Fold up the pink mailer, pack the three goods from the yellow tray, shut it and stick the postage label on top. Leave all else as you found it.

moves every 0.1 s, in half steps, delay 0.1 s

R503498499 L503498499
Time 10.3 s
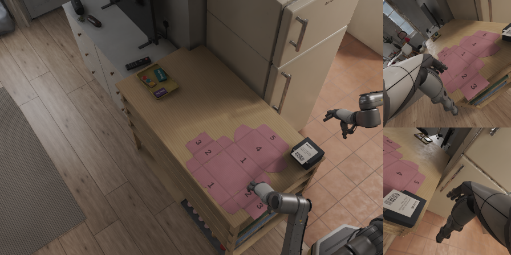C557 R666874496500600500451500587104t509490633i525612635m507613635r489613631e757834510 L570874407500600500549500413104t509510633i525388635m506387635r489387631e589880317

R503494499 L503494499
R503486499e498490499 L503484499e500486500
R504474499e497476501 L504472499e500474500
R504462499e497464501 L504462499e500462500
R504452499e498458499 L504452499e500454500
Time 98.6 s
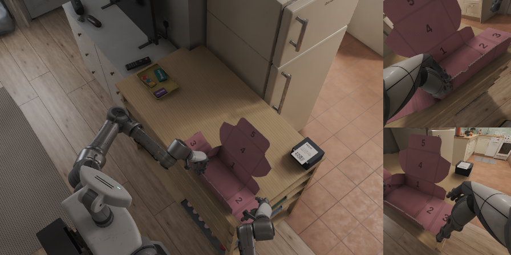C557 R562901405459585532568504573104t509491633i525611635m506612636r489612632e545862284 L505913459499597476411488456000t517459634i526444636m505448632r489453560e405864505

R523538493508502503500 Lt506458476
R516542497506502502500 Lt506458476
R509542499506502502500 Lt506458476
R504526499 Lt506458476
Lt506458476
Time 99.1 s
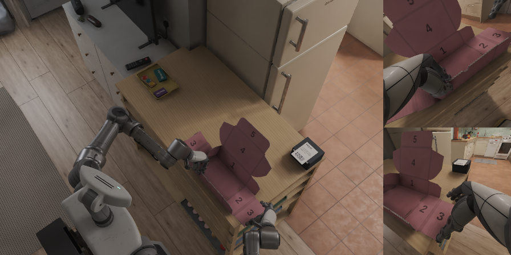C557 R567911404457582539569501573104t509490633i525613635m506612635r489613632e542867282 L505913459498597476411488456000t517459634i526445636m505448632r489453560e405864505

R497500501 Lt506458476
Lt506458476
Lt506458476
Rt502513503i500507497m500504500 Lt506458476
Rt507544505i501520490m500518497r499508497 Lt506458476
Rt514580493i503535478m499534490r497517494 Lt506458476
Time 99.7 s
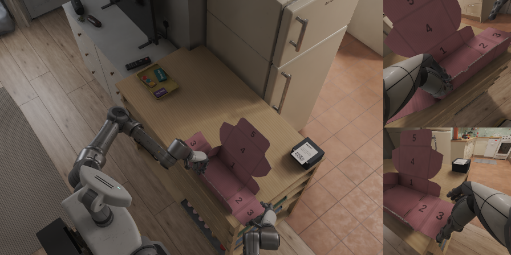C557 R567912404458582539569501573104t509492634i525614634m506613636r489613632e542868282 L505913459498597476411488456000t517459634i526445636m505448632r489453560e405864505

Rt518594472i503533475m499543479r494534482 Lt506458476
Rt515575465i502520483m499530483r494531481 Lt506458476
Ri501508492m499516488 Lt506458476
Rt502510491i501505494m499507493r498510491 Lt506458476
Rt500501499i501502498m500495504r499504496 Lt506458476
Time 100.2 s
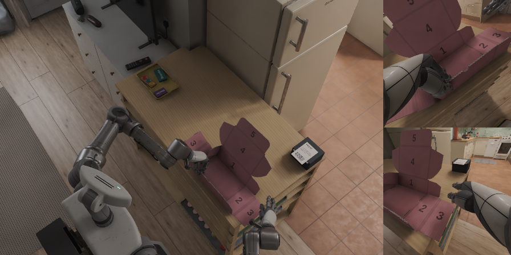C557 R567912404458582539569501573040t529598608i528649611m505660616r482650612e542868282 L505913459498597476411488456000t517459634i526445636m505448632r489453560e405864505

Rt499496501i502490509m500445523r501475516 Lt506458476
Rt499491498i503477517m501393501r505415515 Lt506458476
Rt498489497i502472519m501394456r507389474 Lt506458476
Rt498489497m500435437r506417437 Lt506458476
Rt499493497i500489505r503468440 Lt506458476
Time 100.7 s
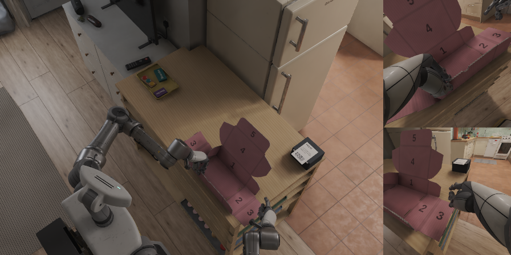C557 R567912404458582539569501573000t528594604i531631625m506560618r486573624e542868282 L505913459498597476411488456000t517459634i526445636m505448632r489453560e405864505

Rt499495499i500494502m500498486 Lt506458476
Rt500498497r500501493 Lt506458476
R501502503t500498501m501500497 Lt506458476
R510512520502500507500 L495520496t506458476
R519524542505502516500t500499501 L495522496t506458476
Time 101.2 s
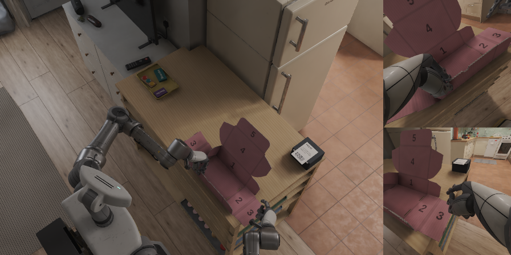C557 R567912404458582539569501573000t528586600i531619631m505542575r489540564e542868282 L505913459498597476411488456000t517459634i526444636m505448632r489453560e405864505

R527536558507502522500t500499501m500500497 Lt506458476
R526540566509504524500 Lt506458476
R508534564507504517500 Lt506458476
R484526554504502508500 Lt506457476
R463518534m500500497 Lt506457476
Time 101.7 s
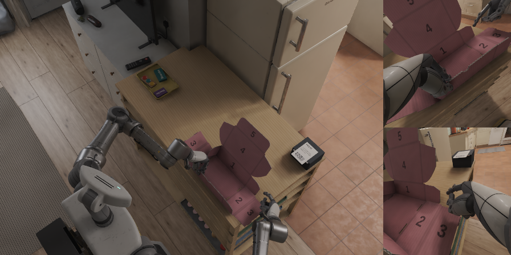C557 R572921419444570545569509572000t527585601i531619631m505543573r489540564e545876298 L505913459498597476411488456000t517459634i526445636m505448632r489453560e405864505

R451514515498502499500 Lt506457476
R443506493496506499500 Lt506457476
R437496481494512498500m501500497 Lt506457476
R432482483491518497500 Lt506457476
R427474496487524495500 Lt506457476
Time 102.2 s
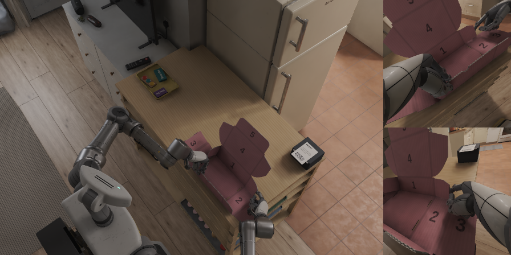C557 R559923422446571546573511568000t527585602i531619631m505543572r489540564e540883296 L505913459498597476411488456000t517459634i526445636m505448632r489453560e405864505

R427474515483530494500 Lt506457476
R430476531483530494500i501499501m500500498 Lt506457476
R440480545489520496500 Lt506457476
R451486557 Lt506457476
R469496566498500499500e503514573 Lt506457476
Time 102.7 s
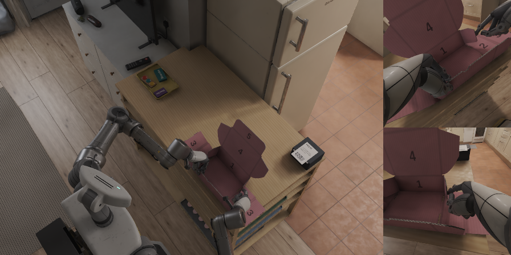C557 R541917426461579548587515546000t527585602i531619631m506543571r489540564e533895304 L505913459498597476411488456000t517459634i526445636m505448632r489453560e405864505

R488504568e504506569 Lt506457476e501504498
R500512561e503504560 Lt506457476
R509514549 Lt506457476
R509512530 L495522496t506457476
R504506512 Lt506457476
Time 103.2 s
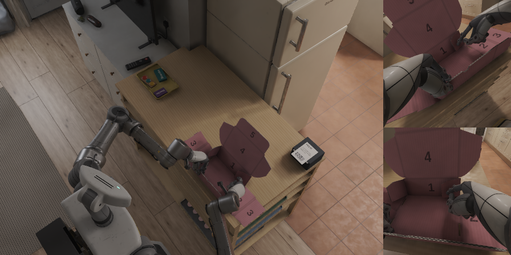C557 R538919443461580547588516546000t527585602i531618632m506543571r489540564e533898321 L505913459498597476411488456000t517459634i526445636m505448632r489453560e405863505

R499502491 Lt506457476
R495500471 Lt506457476
R494498443i500501499 Lt506457476
R498494419 Lt506457476
R516490404 Lt506457476
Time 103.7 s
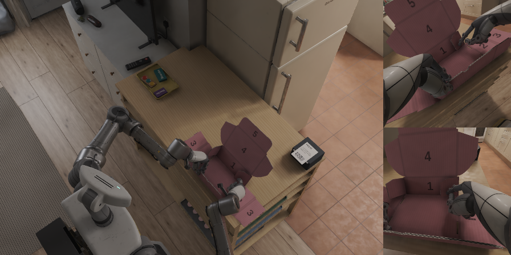C557 R538919438462580547588515546000t527585602i532618632m506543571r489540564e532898316 L505913459498597476411488456000t517459634i526445636m505448632r489453560e405863505

R531486396498496499500e515454395 Lt506457476
R535472398487480495500e541410404 Lt506457476
R527460403477466494500 Lt506457476
R493460409479472495500 Lt506457476
R457470416489484496500 Lt506457476
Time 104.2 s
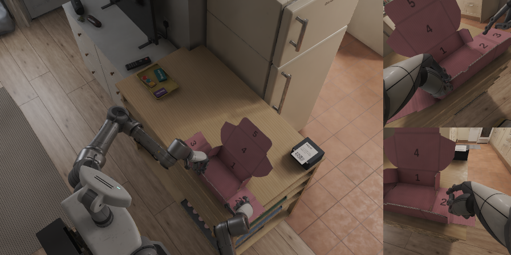C557 R544914411459584535582516555000t527585602i532619631m506543571r489540564e538881290 L505913459498597476411488456000t517459634i526445636m505448632r489453560e405863505

R430486426494492498500 Lt506457476
R417500444 Lt506457476
R431510481 Lt506457476
R456516512 Lt506457476
R477512518 Lt506457476
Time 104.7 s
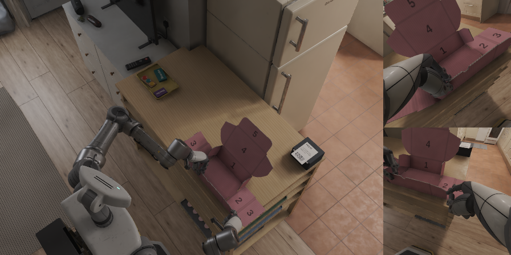C557 R528911394459587528578517560000t527585602i532619631m506543571r489540564e534877276 L505913459498597476411488456000t517459634i526445636m505448632r489453560e405863505

R493504508499500502500 Lt506457476
R497500501 Lt506457476
Lt506457476
Lt506457476
Lt506457476
R499500502 Lt506457476
R499500504 Lt506457476
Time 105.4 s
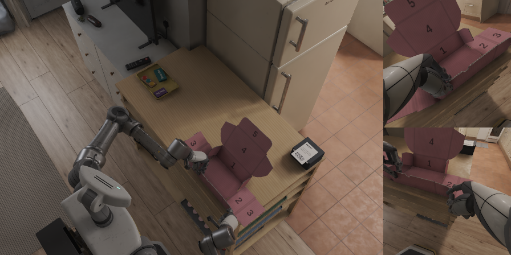C557 R525912396458587527578518560000t527585602i532619631m506543571r489540564e534880279 L505913459498597476411488456000t517459634i526445636m505448632r489453560e405863505

Lt506457476
Lt506457476
Lt506457476
Lt506457476
R509500516 Lt506457476
R524500540 Lt506457476
R530500561 Lt506457476
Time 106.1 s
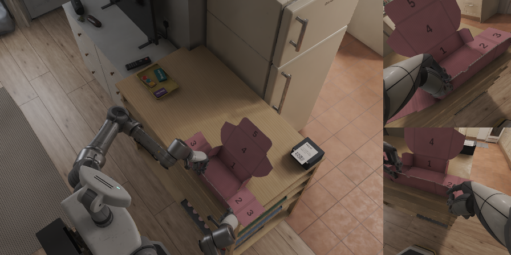C557 R526913398458587527578519560000t527585602i532619631m506543571r489540564e534880281 L505913459498597476411488456000t517459634i526445636m505448632r489453560e405863505

R525500570i500501500 Lt506457476
R510500571i500501500 Lt506457476
R489498568 Lt506457476
R469496561i501502499 Lt506457476
R450494548i501502499e502522564 Lt506457476
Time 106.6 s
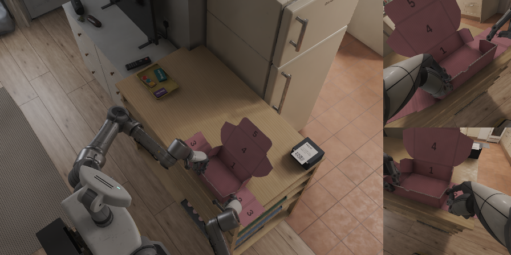C557 R530913415458587527578519560000t527585602i530617632m506543571r489540564e539885299 L505913459498597476411488456000t517459634i526445636m505448632r489453560e405863505

R443496531 Lt506457476
R442498514i502501500 Lt506457476
R455498502 Lt506457476
R473500497i501499501 Lt506457476
R496500492 Lt506457476
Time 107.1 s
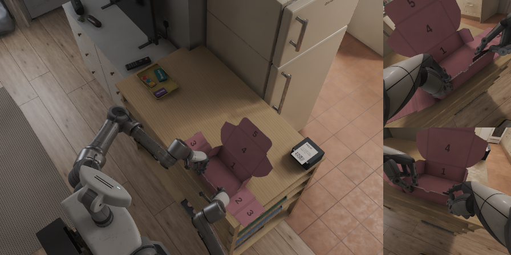C557 R516912423459587527578518560000t527585602i532621630m506543571r489540564e538891311 L505913459498597476411488456000t517459634i526445636m505448632r489453560e405863505

R516502484 Lt506457476
R538502469i500497501 Lt506457476
R560502447 Lt506457476
R574492432501494496500 Lt506457476
R579476430506482494500 Lt506457476
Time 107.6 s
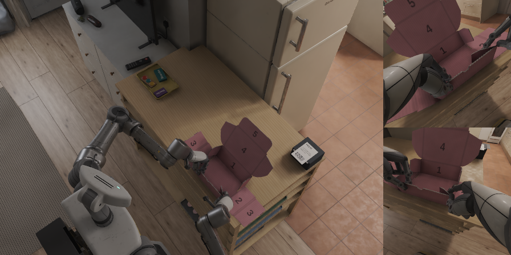C557 R523912416458587527578519560000t527585602i532619631m506543571r489540564e538888301 L505913459498597476411488456000t517459634i526445636m505448632r489453560e405863505

R575472447510470489500i499500500 Lt506457476
R565480476514462484500 Lt506457476
R555490500515456480500 Lt506457476
R550498515518452479500 Lt506457476
R545502524518450479500 Lt506457476
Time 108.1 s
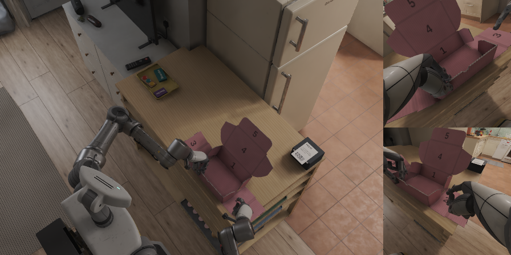C557 R542908405462589524558503582000t527585602i531618631m506543571r489540564e542869283 L505913459498597476411488456000t517459634i526445636m505448632r489453560e405863505

R544504526518450479500 Lt506457476
R544506526518450479500 Lt506457476
R544506526518450479500 Lt506457476
R540504524518450479500 Lt506457476
R538504524518448479500 Lt506457476
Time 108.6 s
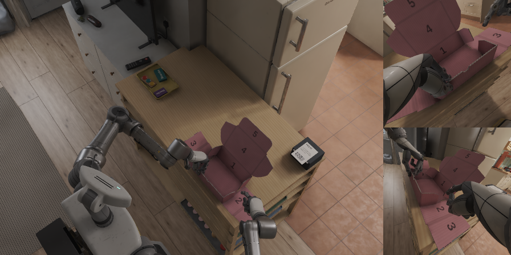C557 R555909411469592523512480597000t527585602i531618631m506543571r489540564e549860290 L505913459498597476411488456000t517459634i526445636m505448632r489453560e405863505

R530502525518448479500 Lt506457476
R520500528518448479500 Lt506457476
R514498526516452478500 Lt506457476
R510500520513460481500 Lt506457476
R507500515509470486500 Lt506457476
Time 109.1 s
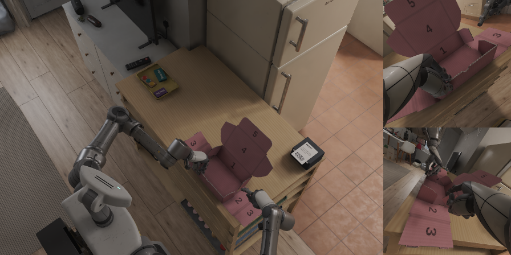C557 R563910418476594525462467586000t527585602i531618631m506543571r489540564e551866306 L505913459498597476411488456000t517459634i526445636m505448632r489453560e405863505

R505500510507480492500 Lt506457476
R504498508504488495500 Lt506457476
Lt506457476
Lt506457476
Lt506457476
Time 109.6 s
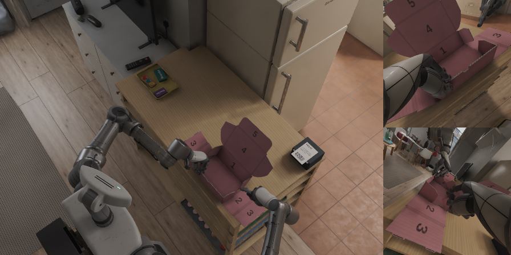C557 R565910421479594527445466576000t527585602i531618631m506543571r489540564e552867313 L505913459498597476411488456000t517459634i526445636m505448632r489453560e405863505

Lt506457476
Lt506457476
Lt506457476
Rt500501500i500503499m500500499 Lt506457476
Rt501507498i500509496m500498514r500498507 Lt506457476
R500500500t502514499i499522487m500522555r499505540 Lt506457476
Rt503517500i498527482m499581563r495551566 Lt506457476
Rt502514499i498526479m499620527r493604544 Lt506457476
Rt501507499m499598492r493606508 Lt506457476
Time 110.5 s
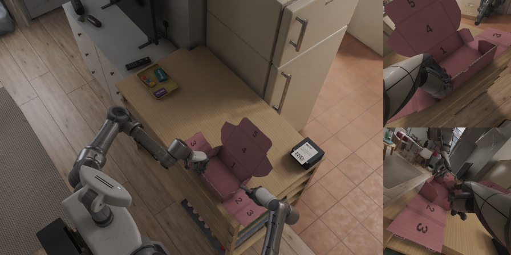C557 R565910420479594527445466576000t529597603i530638620m505562624r488544604e552867313 L505913459498597476411488456000t517459634i526445636m505448632r489453560e405863505

Lt506457476
Rt500502498i500503496m500511490 Lt506457476
Rt500501499m500508492r499510490 Lt506457476
R503508503501500498500 Lt506457476
R510524508 Lt506457476
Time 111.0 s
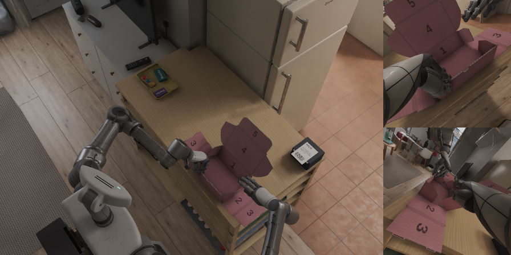C557 R565910420479594527445466576037t530604601i529654605m505661614r481651611e552867313 L505913459498597476411488456000t517459634i526445636m505448632r489453560e405863505

R513532511r500502498 Lt506457476
R512532508501500498500 Lt506457476
R505528504 Lt506457476
R499524497 Lt506457476
R493520496 Lt506457476
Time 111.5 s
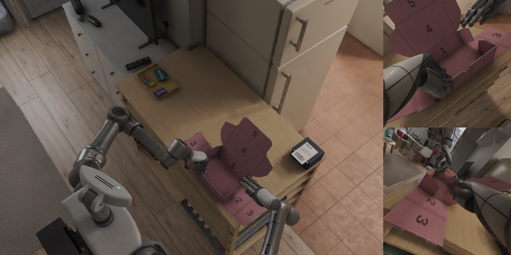C557 R568917422480594528445466576039t530605601i529655605m505666610r481656605e551871317 L505913459498597476411488456000t517459634i526445636m505448632r489453560e405863505

R489516494 Lt506457476
R486514491 Lt506457476
R485512489 Lt506457476
R483512488 Lt506457476
R483512488m500499501e498500487 Lt506457476
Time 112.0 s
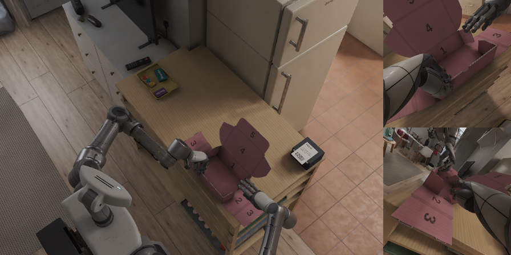C557 R565922420480594528445465576040t530605601i529655605m505666609r481658603e549873314 L505913459498597476411488456000t517459634i526445636m505448632r489453560e405863505

R483514488 Lt506457476
R483514488r500496504 Lt506457476
R483514488m500499501r500495505 Lt506457476
R483512488499500497500r500494507 Lt506457476
R485512489r499496505 Lt506457476
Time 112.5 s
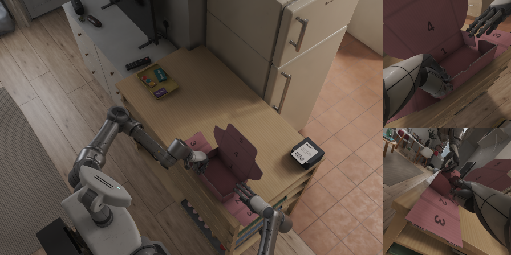C557 R560924417480594529444465575039t530605601i529655605m505666610r482660600e548874309 L505913459498597476411488456000t517459634i526445636m505448632r489453560e405863505

R491514490499502496500r499496506 Lt506457476
R495516496503502492500r498495506 Lt506457476
R497518501505500491500r498493508 Lt506457476
R498520506504500489500r498492509 Lt506457476
R496520507501500490500r498491510 Lt506457476
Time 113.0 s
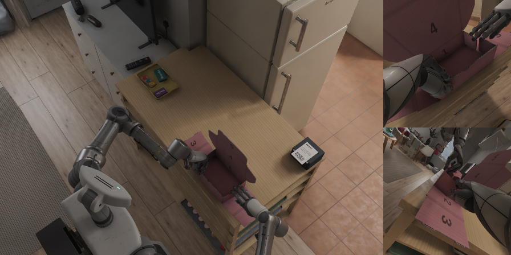C557 R558927416485593534443464574040t530605601i527657602m505665610r482660601e546877305 L505913459498597476411488456000t517459634i526445636m505448632r489453560e405863505

R495520509501500492500i503497504r498491510 Lt506457476
R495520509498500493500i505496505r498490511 Lt506457476
R496518505 Lt506457476
Ri506495507r499490511 Lt506457476
Ri506494507r500490512 Lt506457476
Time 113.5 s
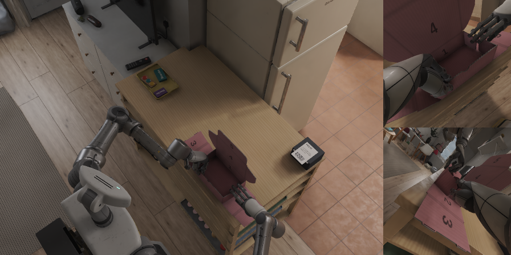C557 R557929418489591539442462572041t530605601i526659600m505665610r480660601e544879305 L505913459498597476411488456000t517459634i526445636m505448632r489453560e405863505

Ri506493508 Lt506457476
Ri506491510r500489512 Lt506457476
Ri507492510r500487514 L495520496t503477491i496513495m500507496
Ri507492509r500487514 L495516496t500501500i500499500m500501500
Ri507491510r500486515 L495512496m500499500
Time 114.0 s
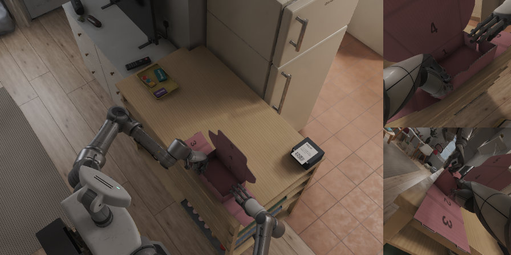C557 R557928418488591539442462572041t530605601i527658601m505665610r480659602e544880305 L505913459498597476411488456000t517459634i527445636m505448632r489453560e405863505

Ri507492509r500486515 L495508496i500499500
Ri506491510r500485515 L495498496t500500499i500497501m500499500
Ri506490510r500486514 L495494496i501495501m500499500
Rr500484515 L497490497t499504499i500494499m500495500
Ri506490510 L499484497t499507500i499494496m500487501r500502505
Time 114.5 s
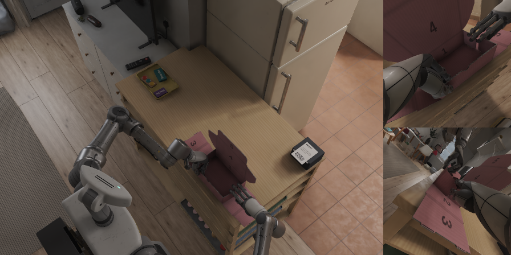C557 R557928418488591540442461572039t530605601i529656604m505665610r481657604e544880304 L504913458497597476411487457003t517461633i527441637m505445633r489453560e405863505

Ri506491509 L501470498t498510501i499485497m501481502
L500450500t498510501i499479497m501483503r500501506
L497438501t498510501i500485501m501487502r500501506
Rr499486513 L497436501500502500500t498511500i500491501m501490501r500501505e504454512
Ri506492508 L487442508501508498500t498511500i500494502m500490500r500501504e487452514
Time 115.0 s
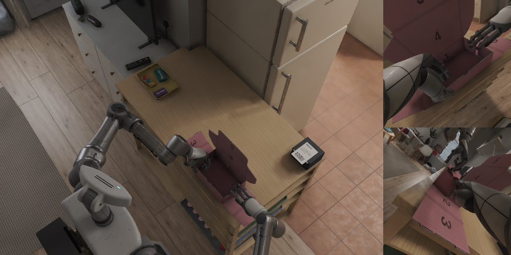C557 R557928419488591540442461572039t530605601i529654605m505665610r481656605e544880304 L504903458497597476411487457035t515474634i526421634m506424635r489455567e406857507

L468448519500516494500t498512500i500492501m500489500r500501502
Rr499486514 L451452532502526488500i500493500m500491500
Ri506493508 L438458545503536484500t499504500i500495500m500496500
L437468555503540484500m500499500
Ri506492508 L443480563503542484500
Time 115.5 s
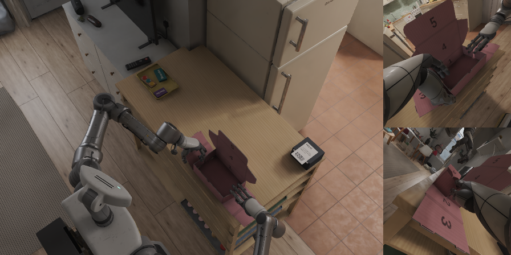C557 R557928418488591540442461572039t530605601i529655605m505665610r481657605e544880304 L494889465501598478403495475061t512488634i526411635m507410635r489457571e390844511

L448492573501542484500
Ri506490509r499486513 L448502584501542484500
Ri506492507 L449508595504542482500
Ri506493507 L452510598504544482500
L460512588504544482500
